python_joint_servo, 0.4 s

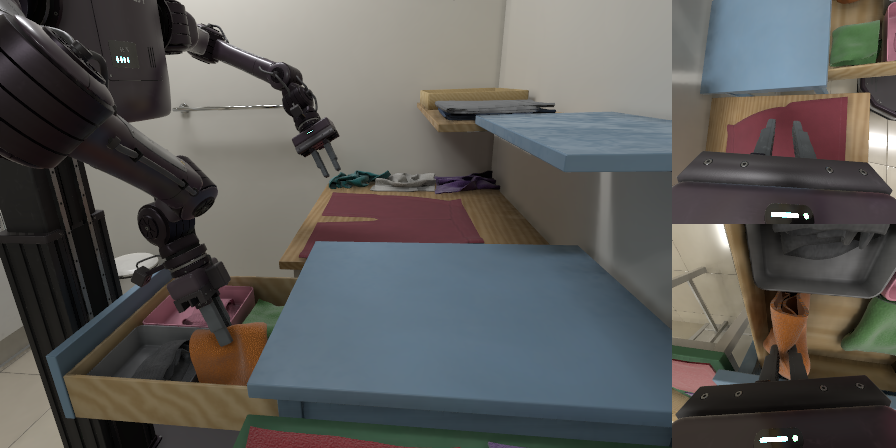R joints 62 37 -120 117 -54 -66 -25, 302 -153 124, 40 -12 -91, -11 98 -18, 12. L joints 92 102 -116 122 -35 4 9, 412 324 298, 45 -42 -79, -87 0 -50, 24. Torso joints 793. Base. Camera 574 -691 510, -14 93 -33, 99 14 -4
right.servo_j([1.074, 0.642, -2.100, 2.044, -0.950, -1.150, -0.437])
right.gripper.move(0.012)
left.servo_j([1.609, 1.778, -2.032, 2.133, -0.611, 0.070, 0.153])
left.gripper.move(0.024)
torso.move(0.793)
base.move(0.000, 0.000, 0.000)

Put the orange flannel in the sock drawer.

right.servo_j([0.912, 0.515, -1.944, 1.862, -1.180, -1.188, -0.294])
right.gripper.move(0.009)
left.servo_j([1.608, 1.777, -2.034, 2.133, -0.609, 0.069, 0.152])
